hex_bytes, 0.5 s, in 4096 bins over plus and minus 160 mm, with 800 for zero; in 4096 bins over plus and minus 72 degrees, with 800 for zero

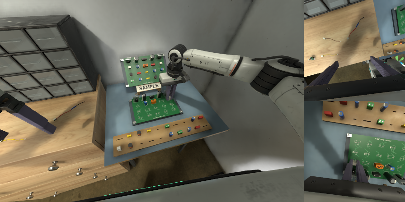R 103 443 414, 0 100 0, -97 0 -26, 14. L -383 294 131, 0 100 0, 99 0 14, 128. Base. Head -8 49. Camera 1331, 0 75 66, 100 0 0

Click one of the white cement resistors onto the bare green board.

8047FA7A8800800800FFF800800800800800800000800800800800800
